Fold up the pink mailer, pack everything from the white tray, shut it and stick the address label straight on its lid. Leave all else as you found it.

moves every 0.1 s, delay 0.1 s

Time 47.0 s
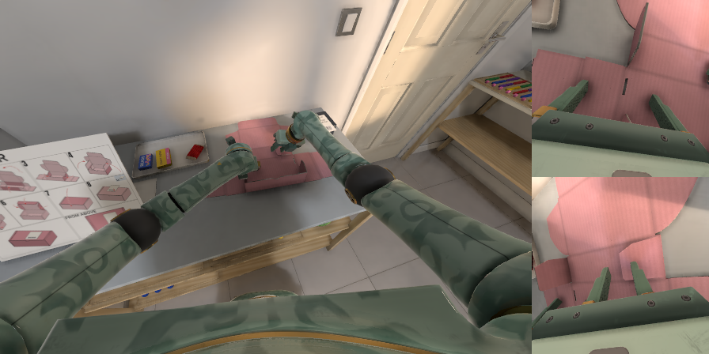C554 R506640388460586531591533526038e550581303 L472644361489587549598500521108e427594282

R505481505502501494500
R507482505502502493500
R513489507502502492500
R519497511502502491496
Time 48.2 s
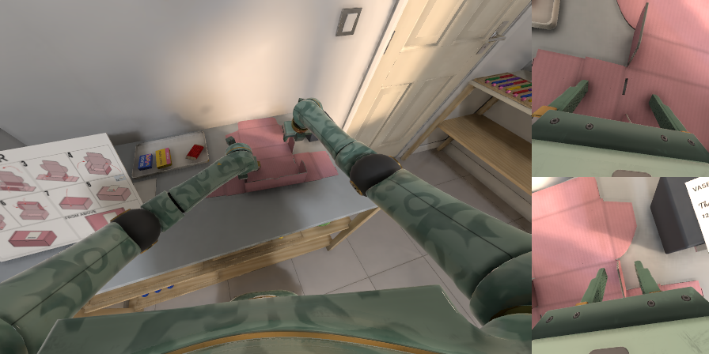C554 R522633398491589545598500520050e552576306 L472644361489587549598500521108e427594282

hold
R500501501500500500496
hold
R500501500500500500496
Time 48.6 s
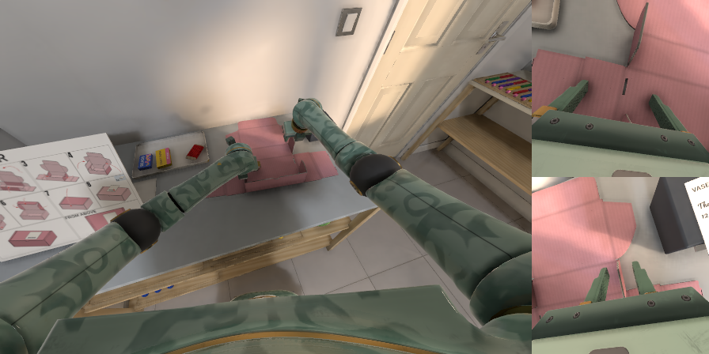C554 R522633398491589545598500520042e552576305 L472644361489587549598500521108e427594282

hold
R500501501499500500496
hold
R499500501500500500496
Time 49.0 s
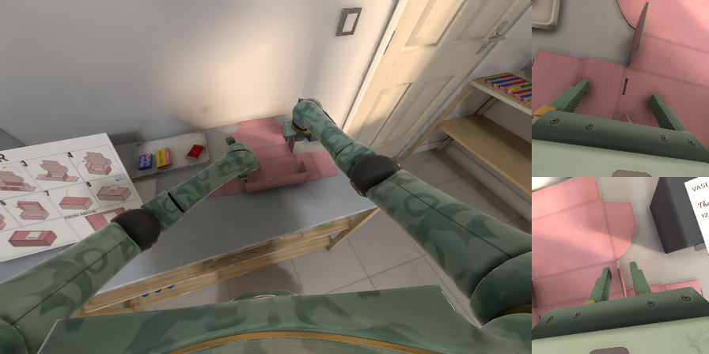C554 R522633397491589545598500520034e552576305 L472644361489587549598500521108e427594282

R500501501
R500501501500500500496
hold
R500501501500500500496
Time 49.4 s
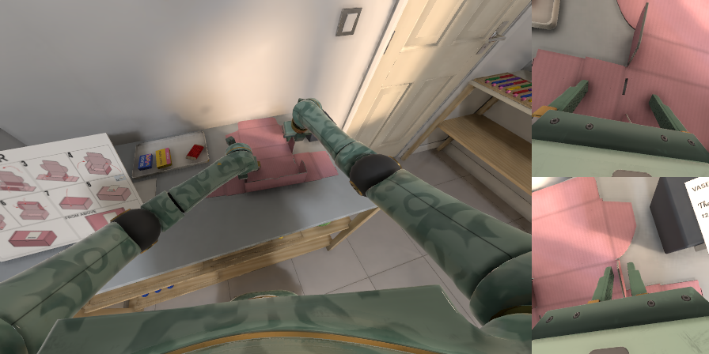C554 R522633398491589545598500520026e552576305 L472644361489587549598500521108e427594282

hold
R500501501500500500496
hold
R500501501500500500496
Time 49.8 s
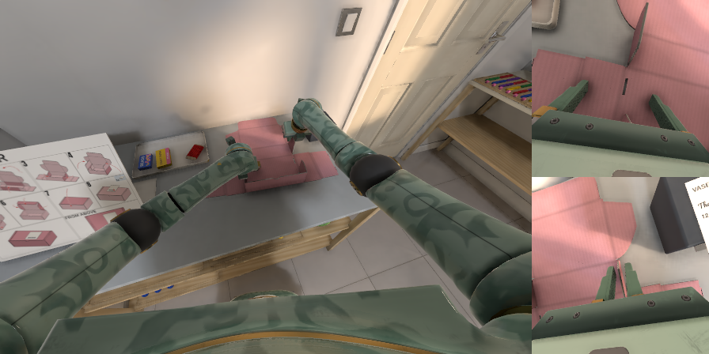C554 R522633398491589545598500520018e552577305 L472644361489587549598500521108e427594282

hold
R500501501499500500496
hold
R500501501500500500497
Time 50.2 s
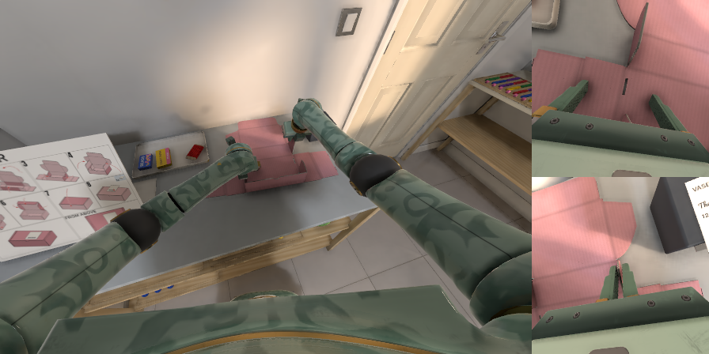C554 R522633398491589545598500520009e551576306 L472644361489587549598500521108e427594282

hold
R501501501500500500497
hold
hold
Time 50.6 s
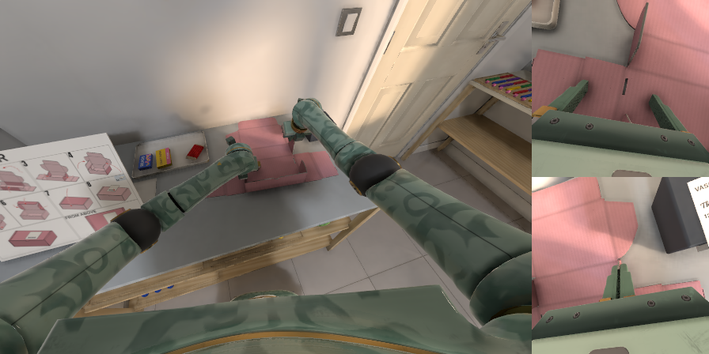C554 R522633397490589544598500520002e552576306 L472644361489587549598500521108e427594282

hold
R503496493e514510495
R504492483500501499505e524519489
R504491477
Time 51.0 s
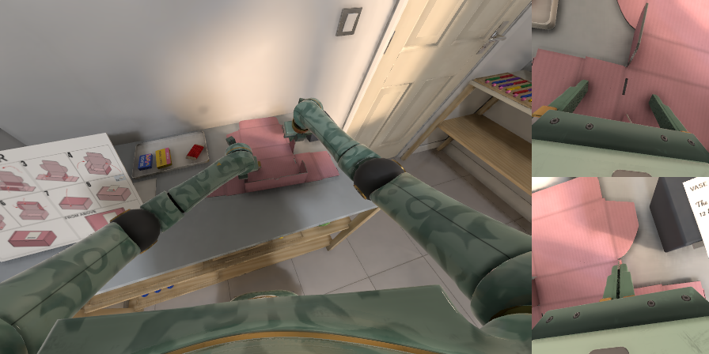C554 R523632395491588546598500519002e554578304 L472644360491587549598499520108e427594282

R502492475
R502495475497498501505
R502499474
R502502474
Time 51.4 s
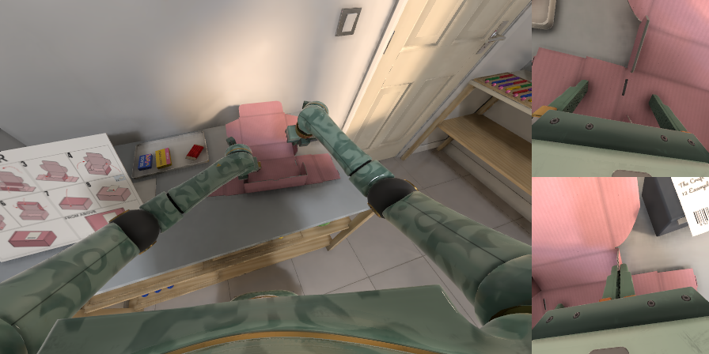C554 R525629385492588546598499518003e564587298 L472644360491586550598499519108e426594282

R502505475498498500500
R501509477
R501513478
R501515482
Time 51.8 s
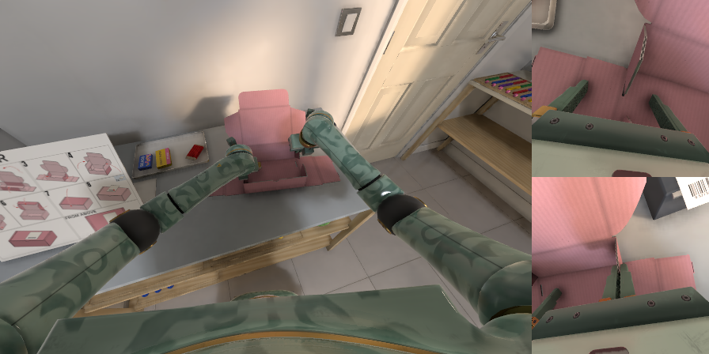C554 R527630376491588547598500518003e570593291 L472644360490586550598500519108e426594282

R501516486
R500518488
R500518490
R499515494
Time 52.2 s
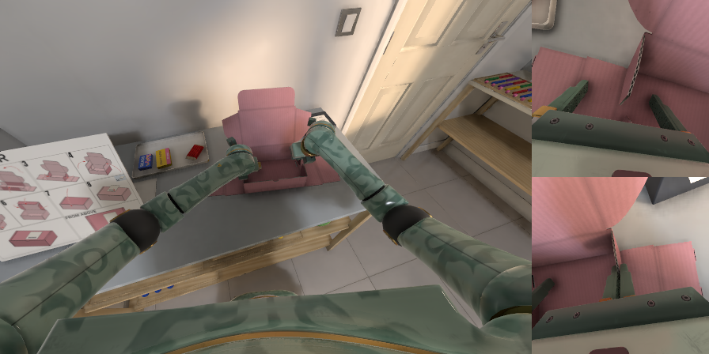C554 R528634370491588547598500519003e573597287 L472644361490586550598500519108e426594282

hold
hold
hold
R499511499
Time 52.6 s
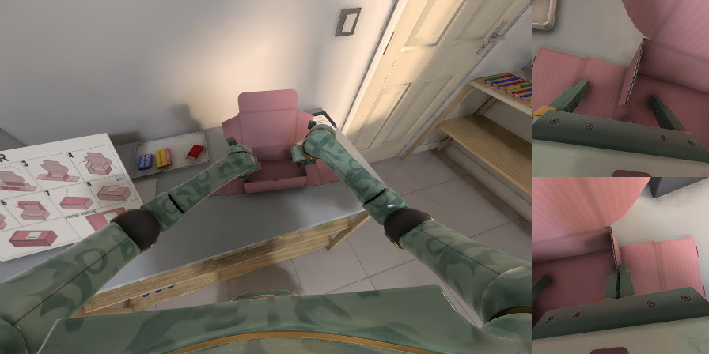C554 R528636369491588546598500519003e574598286 L472644361490586550598500519108e427594282

R499515496
R499518495
R498517495
R498513498
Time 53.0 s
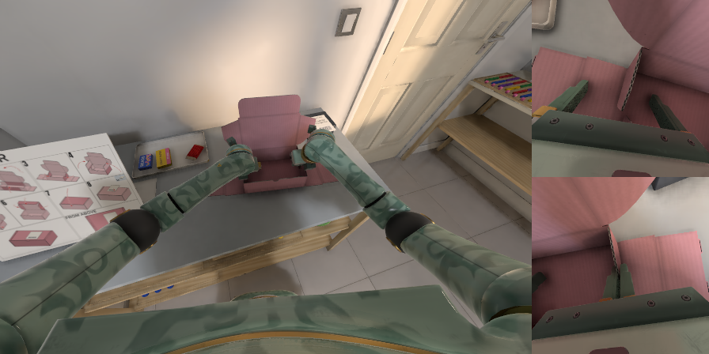C554 R528638367491588546598500519003e575599284 L472644361490586550598500519108e426594282

hold
hold
L498511499499500500500
L499509499499502500500
L500507498499504500500
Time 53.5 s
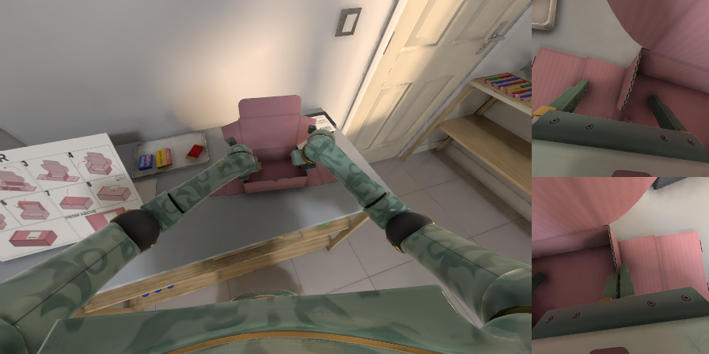C554 R528639367491588546598500519003e575599284 L472644361490586550598500519108e427594282

L501505498499505500465
hold
hold
hold
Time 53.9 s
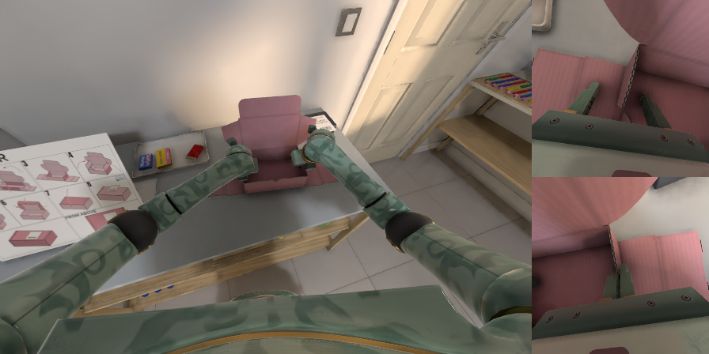C554 R528639367491589545598500519003e575599284 L473644360492586550599500515073e425594282

L500505501500501500463
hold
hold
hold
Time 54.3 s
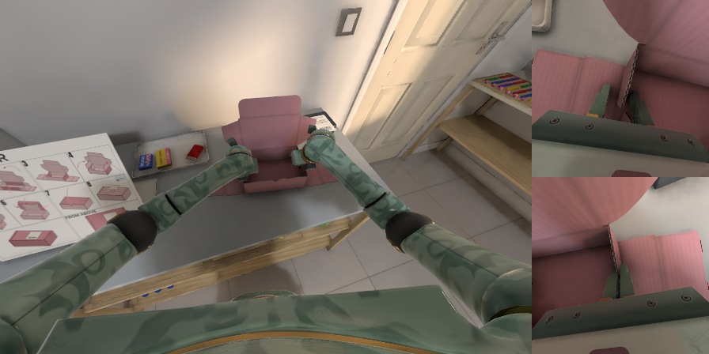C554 R528639367491589545598500519003e575599284 L473644360493586550599500514036e425594282

L499505501499500499464
hold
L501506501
hold
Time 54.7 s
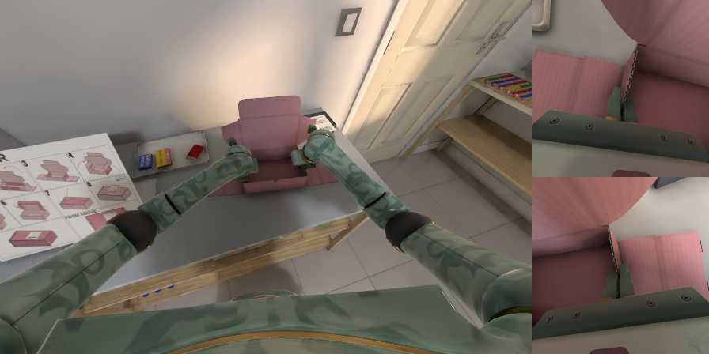C554 R528639367491589545598500520003e575599284 L473644360493586550599500514002e425594282

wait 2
R500506500500500500514
R501500500 L500506501
R501487499
R500472497
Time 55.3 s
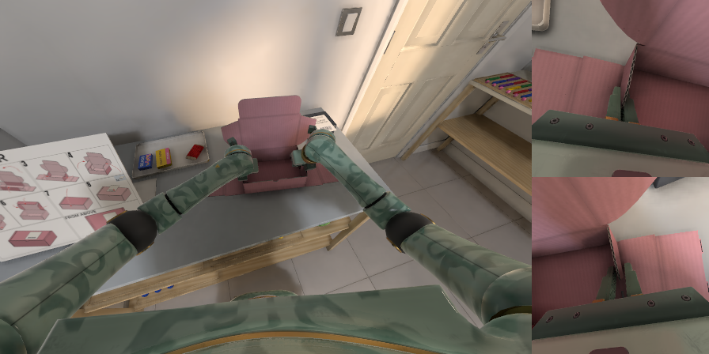C554 R529639366491589545598500520017e575599283 L473644359493586550599500514002e425594281

R501467496
R506468497498501500493
R523475499494503499500
R541484502491504499500
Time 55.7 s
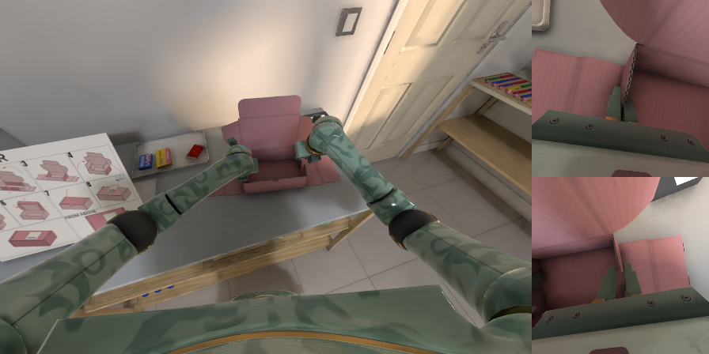C554 R530625365491589545598500519009e577597285 L473644359493586550599500514002e425594281

R550491505490504499500
R553496506492503499491
R552505507495501499500
R550516508497500499500
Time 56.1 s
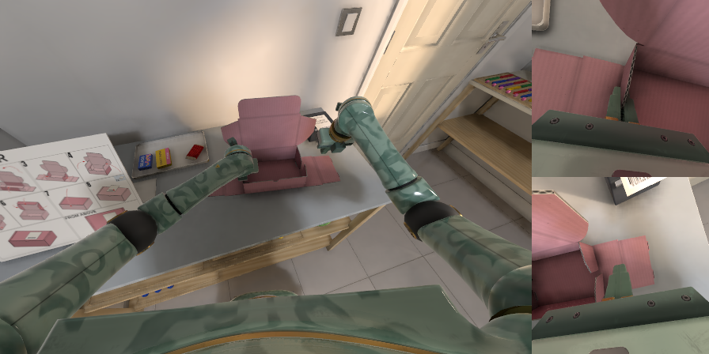C554 R550620366495594534599501514000e585592287 L473644359493586550599500514002e425594281

R544528507
R537533505
R522523503
hold
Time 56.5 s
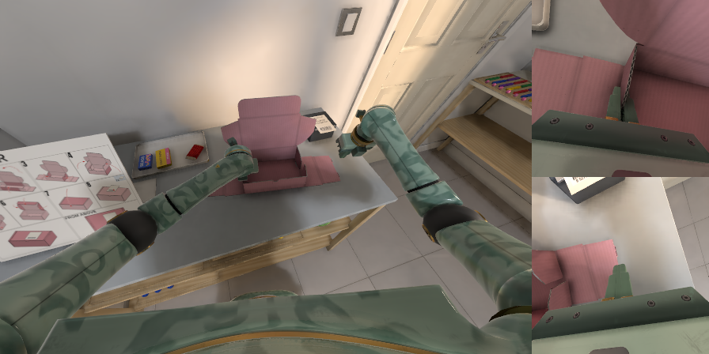C554 R570631369495595531599500514000e592591283 L473644359493586550599500514002e425594281

hold
hold
hold
hold
R499501501499500500500
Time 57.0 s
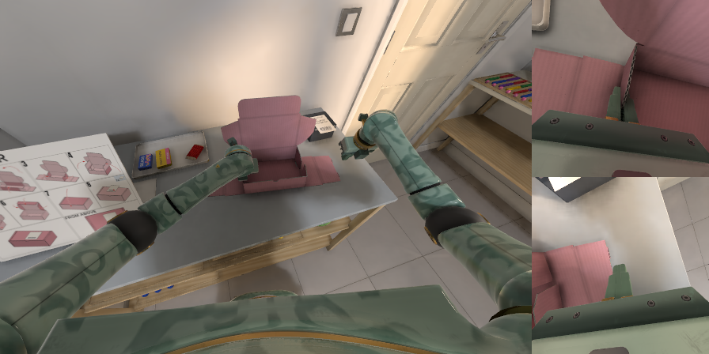C554 R572633369496595531599500514000e592591283 L473644359493586550599500514002e425594281

hold
R499500501
hold
hold
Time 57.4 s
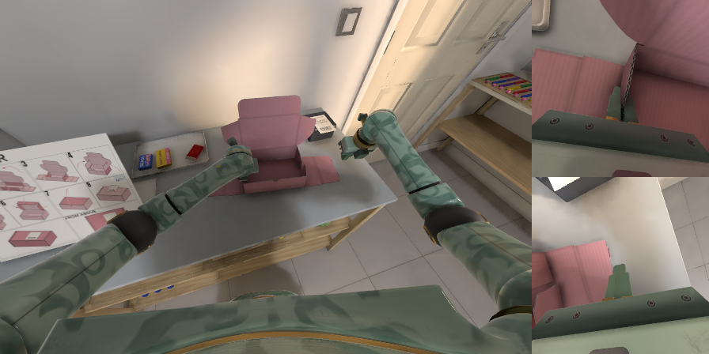C554 R571633369496595530599500514000e592591283 L473644359493586550599500514002e425594281

hold
R498514500
R497526500
R497524501
R498517501
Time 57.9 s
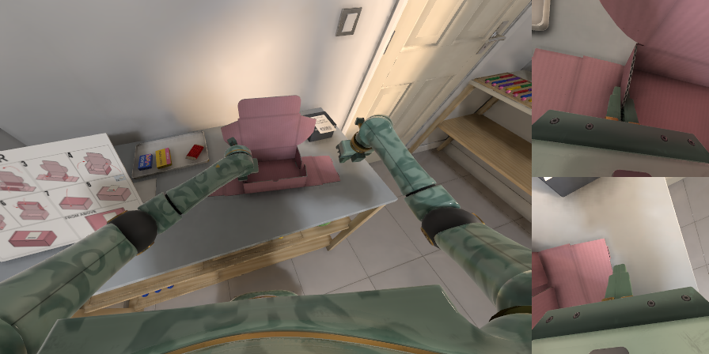C554 R571638369496595530599500514000e590592283 L473644359493586550599500514002e425594281

R498512500
R499508500
R499506500
R498505500
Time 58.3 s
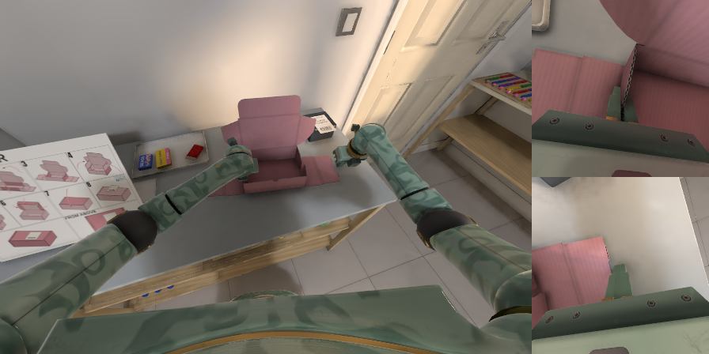C554 R570644369496595530599500514000e589593282 L473644359493586550599500514002e425594281

R495503500
R491502499
R488502499
R487502499
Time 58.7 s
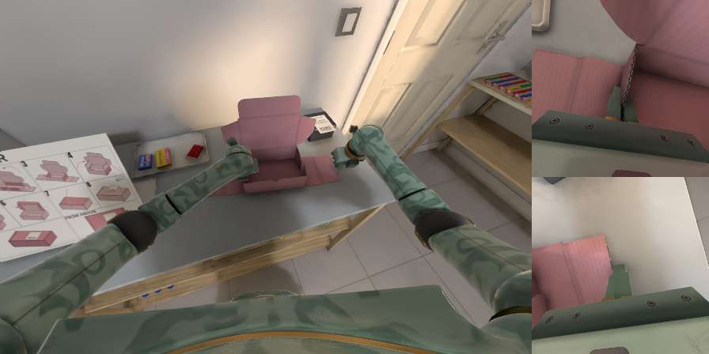C554 R568645369496595531599500514000e588594282 L473644360493586550599500514002e425594281

L500506500
R491501500
R491499500
R491495500
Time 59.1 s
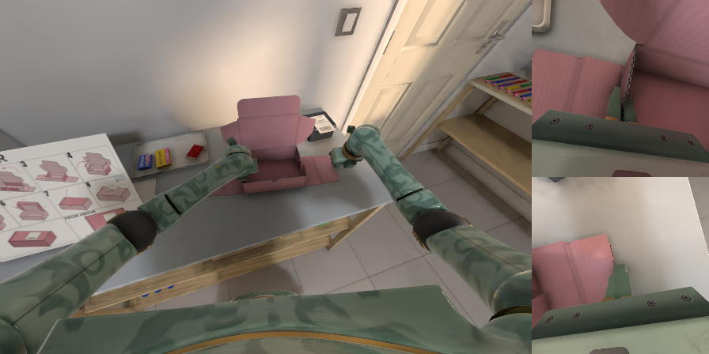C554 R567645369498595531599498513000e587594282 L473644360493586550599500514002e425594281

R491491500
R491489500
R489486500
R488483500
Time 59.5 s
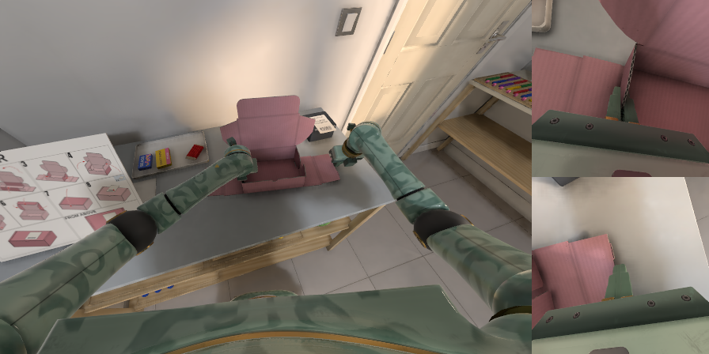C554 R566641369498595530599498513000e588594282 L472644360493586550599500514002e425594281

R486481500
R487483500
R496492501
R508502502
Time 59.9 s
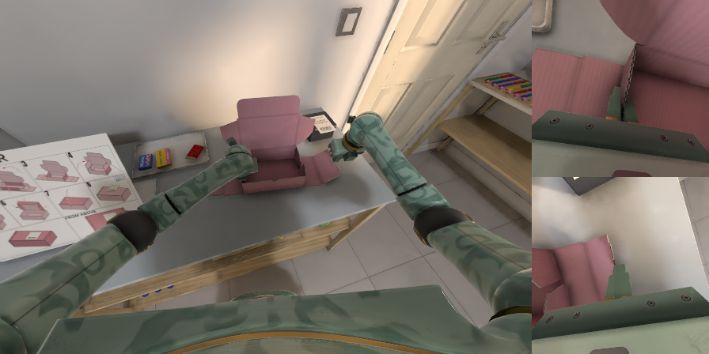C554 R563633368497595530599499514000e588593284 L473644360493586550599500514002e425594281

R514508503
R513510503
R509514501
R504517501
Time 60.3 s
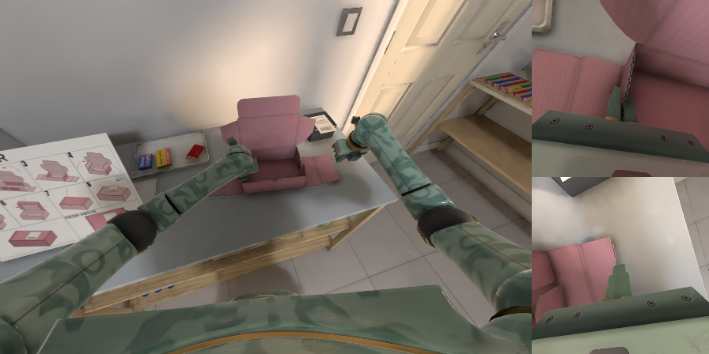C554 R567636369496595530599500514000e589592283 L473644360493586550599500514002e425594281

R502519501
R502518500
R502510500
R500503500
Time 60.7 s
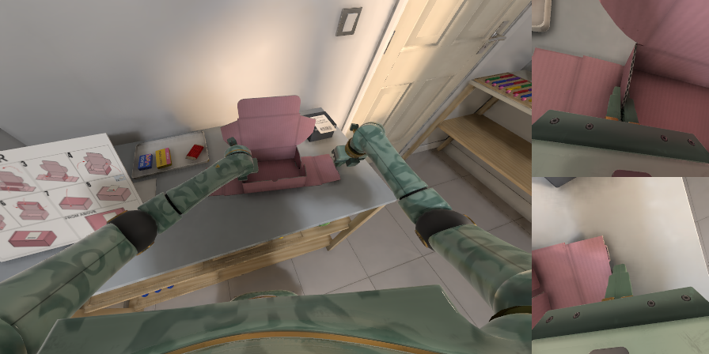C554 R569644369496595530599500514000e588594282 L473644360493586550599500514002e425594281

R495500500
R491498499
R489491499500499504500
R488482499499499509500
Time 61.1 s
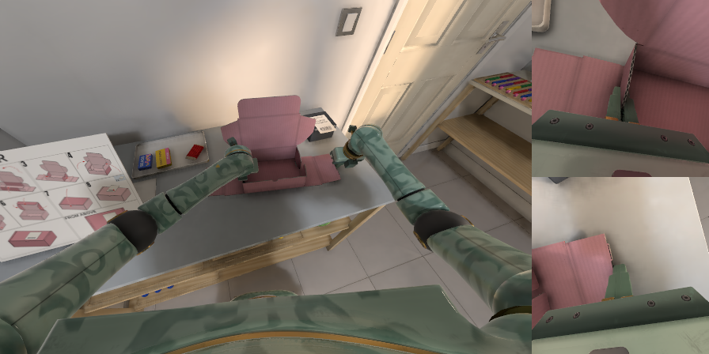C554 R567644369496595530599500514000e588594282 L473644360493586550599500514002e425594281

R483476498498498513500
R479474498498497515500
R475476498498497514500
R475482498498498510500
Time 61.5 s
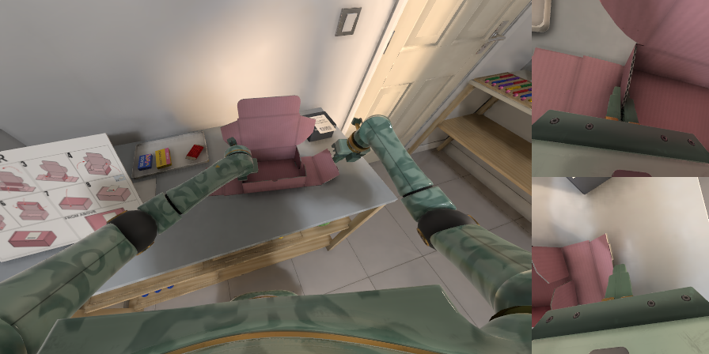C554 R561634368479594528597517516000e589593283 L473644360493586550599500514002e425594281

R476495498498499506500
R480508498
R487518498
R492522499
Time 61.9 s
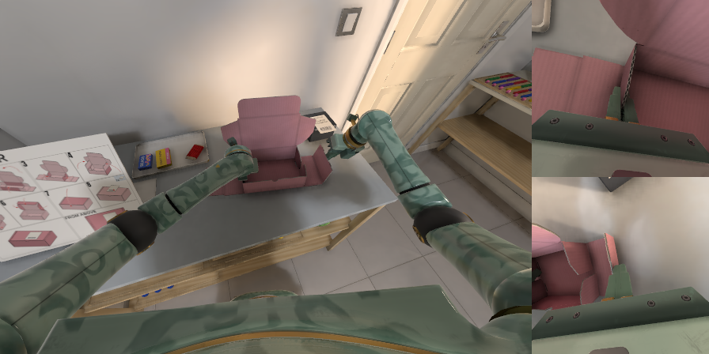C554 R552631367470592526595526517000e587593284 L473644360493586550599500514002e425594281

R496515500
hold
hold
hold
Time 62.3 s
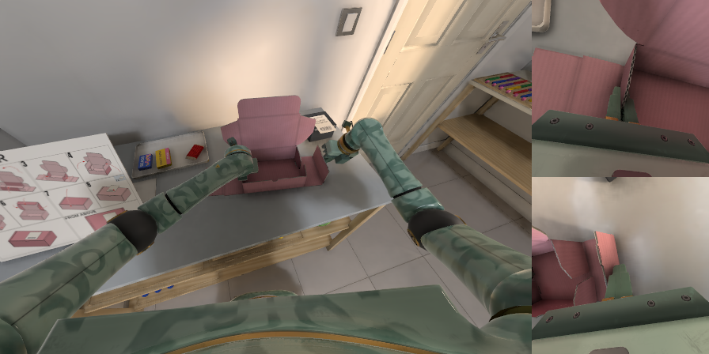C554 R551637367470592526595526517000e585595283 L473644360493586550599500514002e425594281

R497492501499499504500
R495484502499498509534
R491484502498498514500
R486489501496497517540
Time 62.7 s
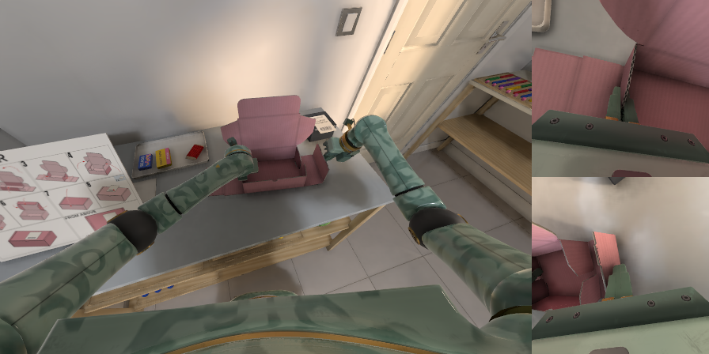C554 R550633367464590525593532518003e586594284 L473644360493586550599500514002e425594281

R476492499496497517538
R468494497497498515534
R467496496498499509500
R470497496499499504493
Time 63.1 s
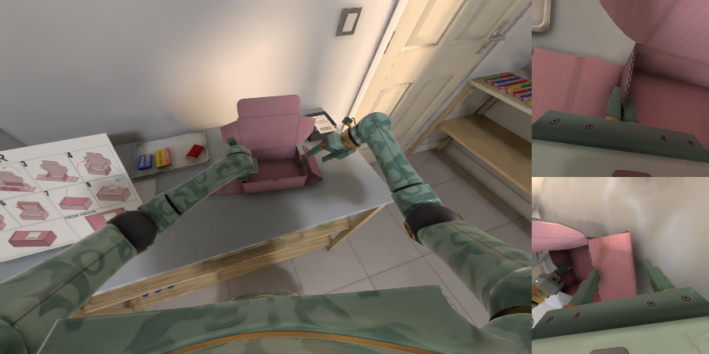C554 R541630366443580518582554519076e583594285 L473644360493586551599500514002e425594281

R474499497
R476502497500500500483
R477502497
R481502497501501498490
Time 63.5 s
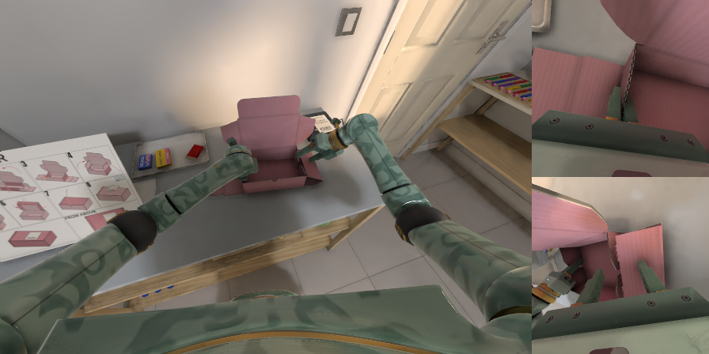C554 R529629365441579517580556519060e579595286 L473644360493586550599500514002e425594281

R488504498503502489500e491504499
R495507499504503480500
R497508500506504477500
R499508500507505476500
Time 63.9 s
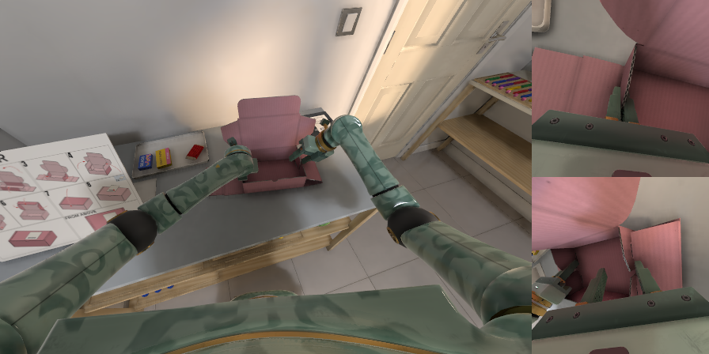C554 R524631364455587522589542519050e575597286 L473644360493586550599500514002e425594281

R501510501509505476500
R503512502511505478494 L501506499499500500500
R506513504513504482500
R509514506513503487487
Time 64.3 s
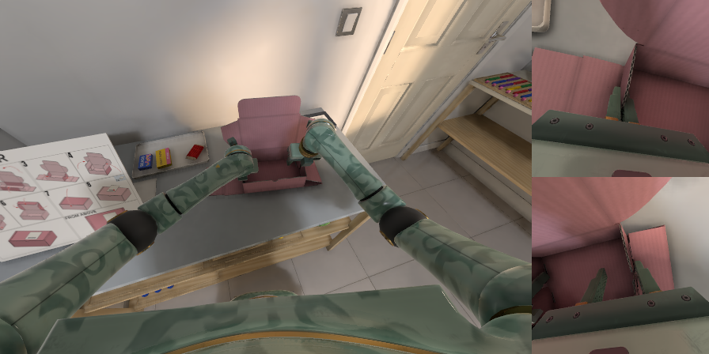C554 R524635364489592537599506515044e571598286 L473644360493586551599500514002e425594281

R510510506510501497500
R509505505506498506469
R506502503502498507500
hold
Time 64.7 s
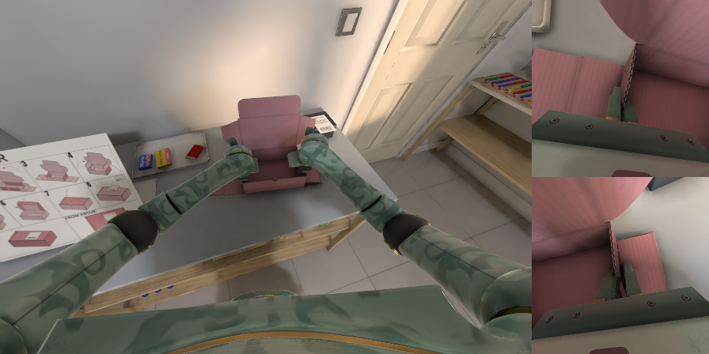C554 R527639366495586551599498513003e575600282 L473644360493586551599500514002e425594281

hold
hold
hold
R500499501500500500525 L500506500
R499496501 L500506501
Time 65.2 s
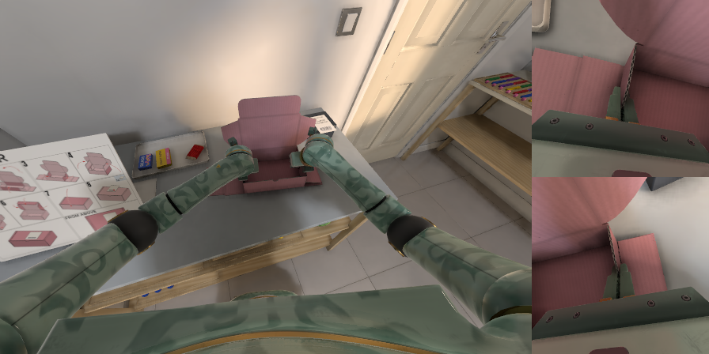C554 R528639366493586551599500514002e576600282 L473644360493586551599500514002e426594281

R500485500
R505478499
R503472497497500501500
R502470495494500502510
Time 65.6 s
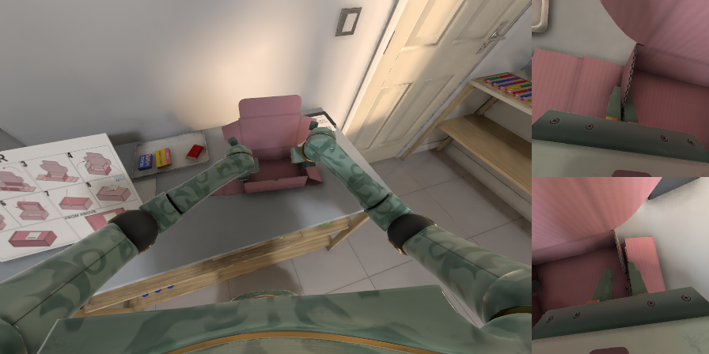C554 R527631365492586550599501514027e576599282 L474644360493586551599500514002e426594281

R507469491488499504500
R514470489483498506514
R526481498487497505500
R536495508493498503515
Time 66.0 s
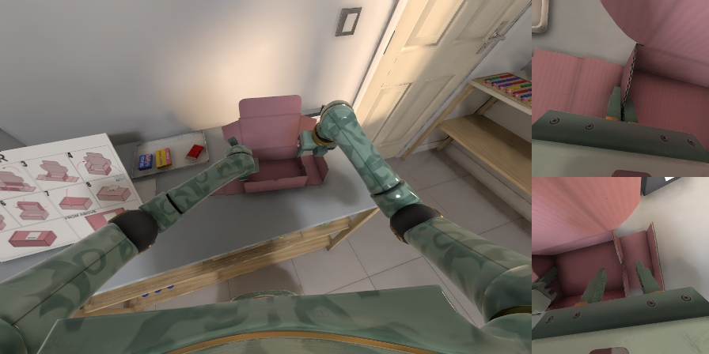C554 R532618362486593534598510515051e577595287 L474644360493586551599500514002e426594281

R541502513496499502500
R538504513497500502500
R523502508
hold
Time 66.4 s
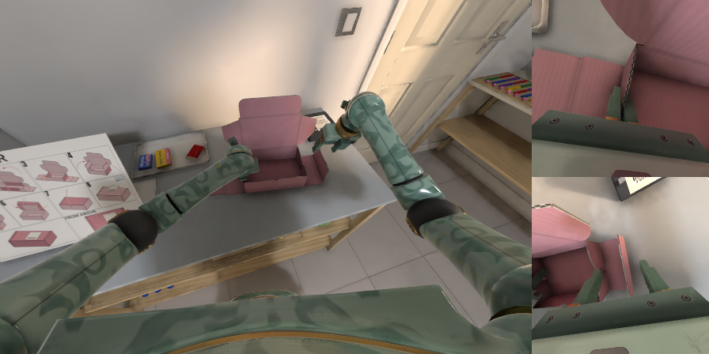C554 R549619367482594528598514515066e584591288 L474644360493586551599500514002e425594281

R500500500
hold
hold
hold
R500515501
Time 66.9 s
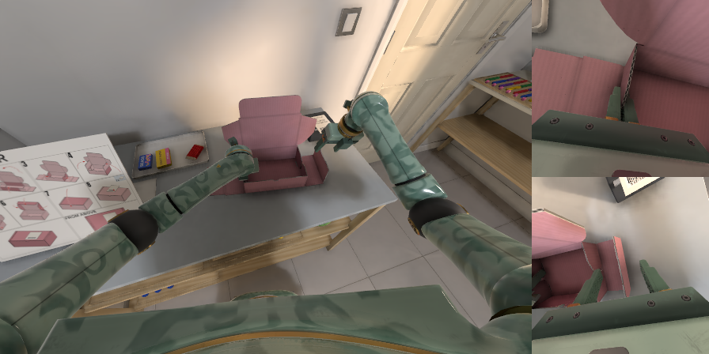C554 R549619367482594529598514515066e585591288 L474644360493586551599500513002e426594281

R501529501
R501534500
R501532500500500500467
R501520500
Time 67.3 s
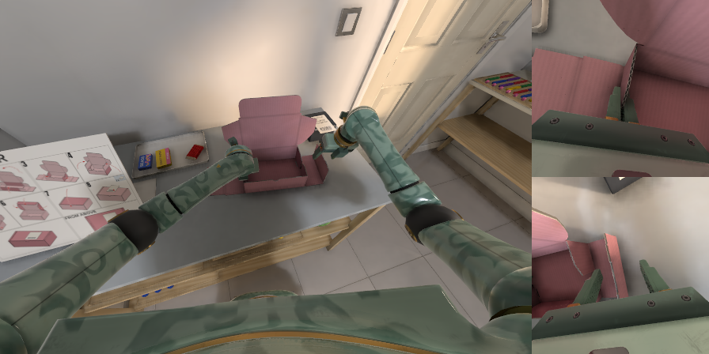C554 R550631367482594528598514515061e584593285 L474644360493586551599500514002e426594281

hold
hold
R500500501500500500467
hold
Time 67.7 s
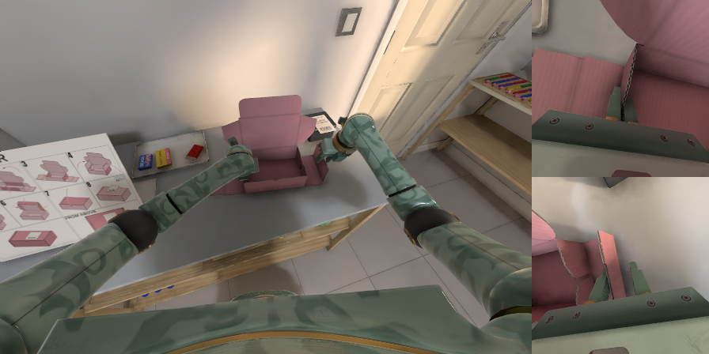C554 R550634367482594528598514515018e584595284 L474644360493586551599500513002e426594281

hold
hold
hold
hold
R496487500501500495500
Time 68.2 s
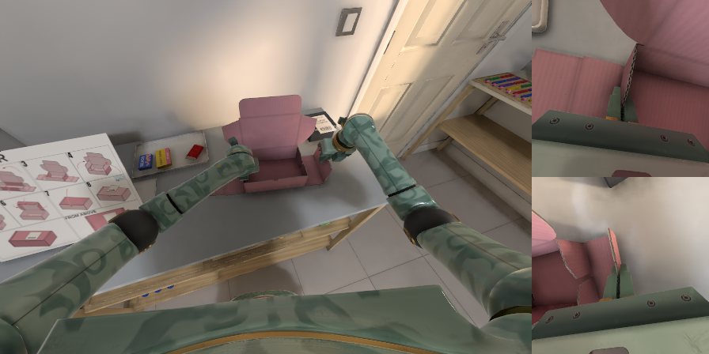C554 R550634367482594528598515515002e583595284 L474644360493586551599500514002e426594281

R490475499501500492500
R484472498501500493500
R480475498502500495500
R476479498502501496500
